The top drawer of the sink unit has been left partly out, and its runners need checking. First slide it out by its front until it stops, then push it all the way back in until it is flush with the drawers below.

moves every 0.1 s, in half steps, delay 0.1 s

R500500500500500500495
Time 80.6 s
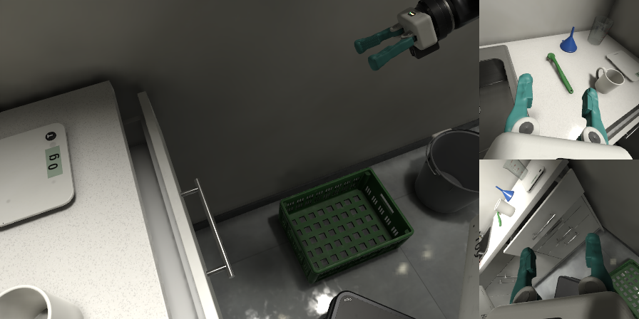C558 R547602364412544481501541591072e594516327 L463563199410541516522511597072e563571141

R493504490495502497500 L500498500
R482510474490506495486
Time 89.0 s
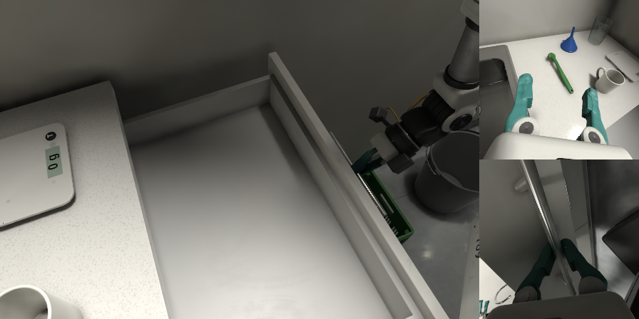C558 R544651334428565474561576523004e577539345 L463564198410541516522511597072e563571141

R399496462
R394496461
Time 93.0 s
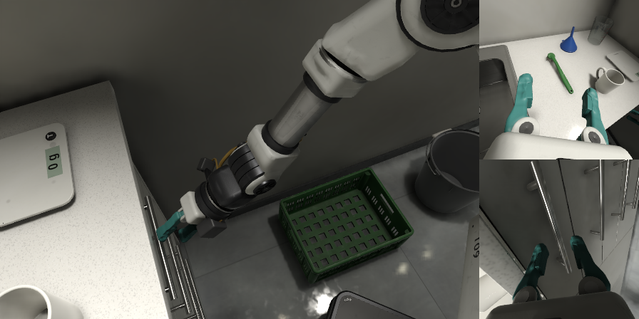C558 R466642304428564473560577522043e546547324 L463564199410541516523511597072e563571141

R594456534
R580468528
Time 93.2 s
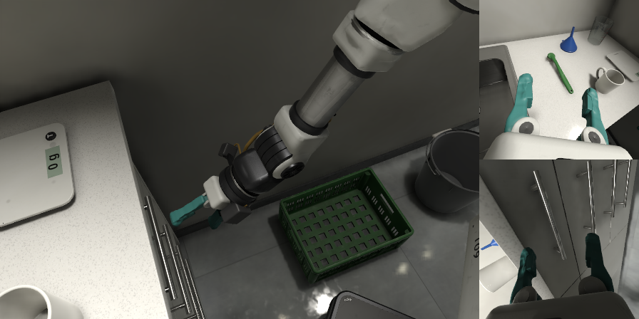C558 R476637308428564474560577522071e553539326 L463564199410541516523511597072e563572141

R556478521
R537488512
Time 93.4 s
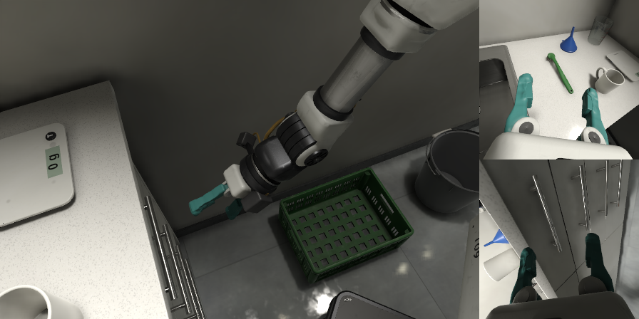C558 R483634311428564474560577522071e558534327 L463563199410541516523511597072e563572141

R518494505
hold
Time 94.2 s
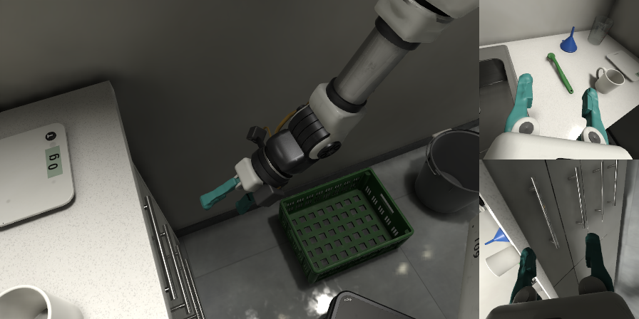C558 R486633312428564473560576522071e561531328 L463564199410541516522511597072e563572141

hold
hold
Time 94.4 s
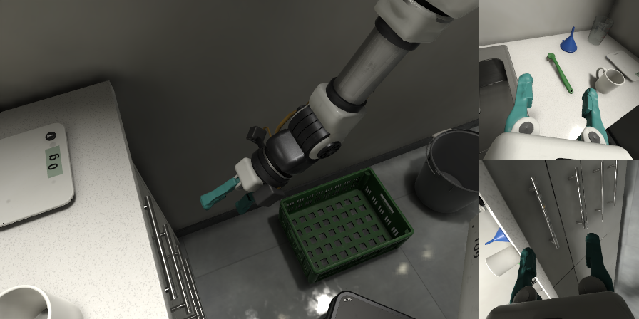C558 R486633312428564473560576522071e561531328 L463564199410541516522511597072e563572141

hold
hold
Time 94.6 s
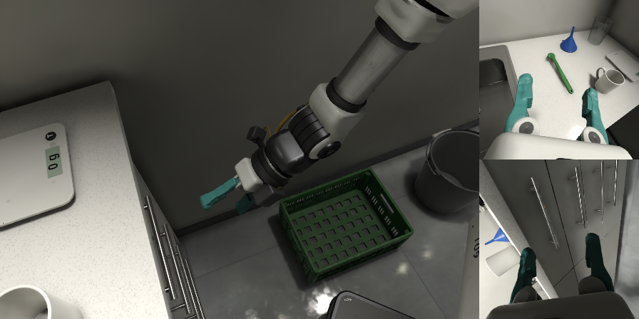C558 R486633312428564473560576522071e561531328 L463564199410541516522511597072e563572141

hold
hold
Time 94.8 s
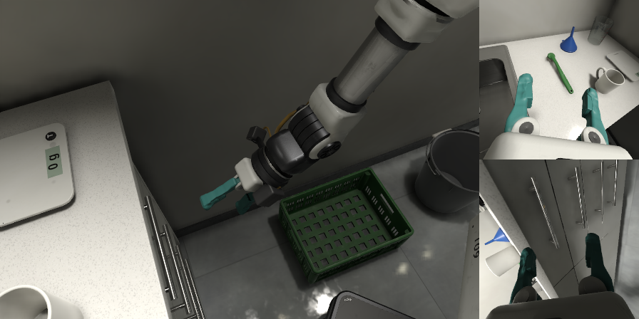C558 R486633312428564473560576522071e561531328 L463564199410541516522511597072e563572141

hold
hold
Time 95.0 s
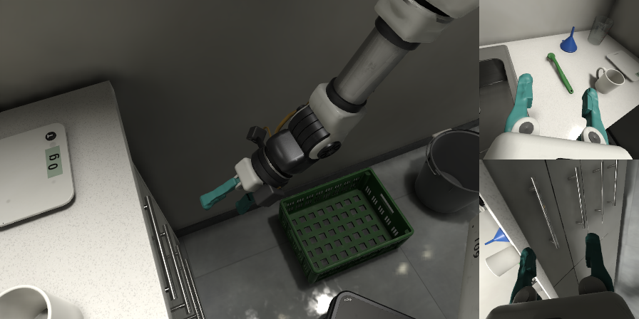C558 R486633312428564473560576522071e561531328 L463564199410541516522511597072e563572141

hold
hold
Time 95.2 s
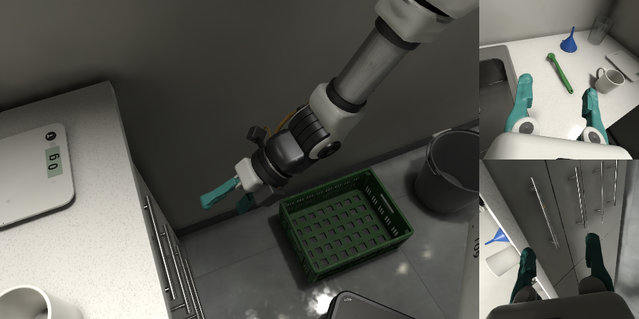C558 R486633312428564473560576522071e561531328 L463564199410541516522511597072e563572141

done
